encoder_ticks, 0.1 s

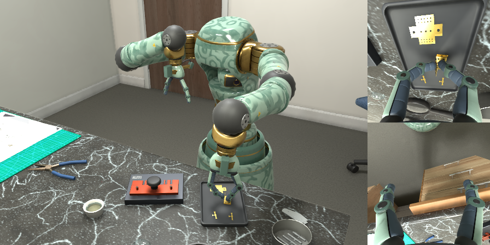R joints 102 11 -66 106 95 -113 6, 356 37 79, 0 0 -100, 0 100 0, 83, tips 0 -50 96, 0 49 97. L joints 106 42 -82 38 85 -89 -59, 568 376 16, 14 -2 -99, -58 81 -9, 2, tips 0 17 96, 0 4 91. Torso joints 149. Camera 999 718 457, -63 -64 -45, -70 71 -3
3210,2171,1294,3255,3133,762,2117,83,0,-50,96,0,49,97,3251,2530,1116,2480,3014,1033,1376,2,0,17,96,0,4,91,149

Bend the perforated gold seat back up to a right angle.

3211,2170,1294,3254,3133,762,2117,83,0,-49,96,0,49,97,3249,2531,1117,2480,3015,1035,1375,3,0,18,97,0,3,91,149
